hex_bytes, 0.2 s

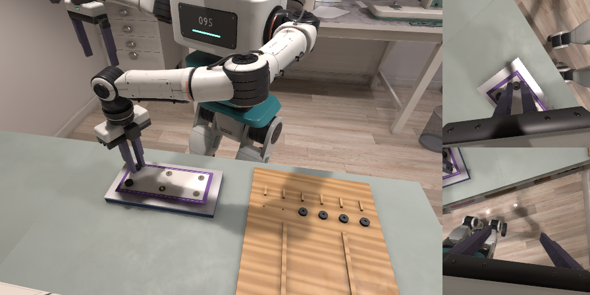R -401 357 843, 0 100 0, -82 0 57, 128. L -244 538 517, 0 100 0, 62 0 79, 20. Base. Camera 587, 0 67 74, 100 0 0

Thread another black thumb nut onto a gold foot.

8008008008008008000008018008007FC7F5D4EFFF800800800
